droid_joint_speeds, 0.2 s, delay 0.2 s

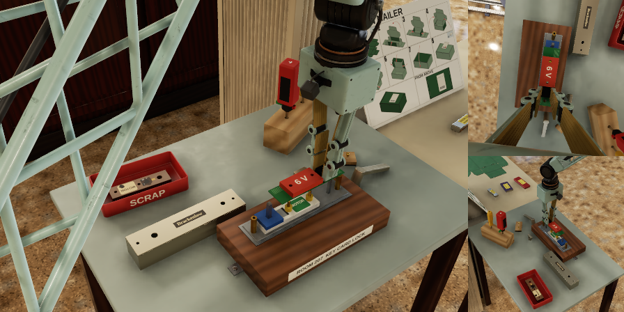R joints -26 46 89 0 45 25, 800 384 142, 0 0 -100, -3 100 0, 23. Torso joints 152. Base. Camera 241 -161 778, 42 66 -63, 84 -54 0

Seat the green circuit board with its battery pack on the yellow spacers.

[0.00, 0.02, 0.01, 0.00, -0.04, 0.01, 0.91, 0.000, 0.000, 0.000, 0.00]
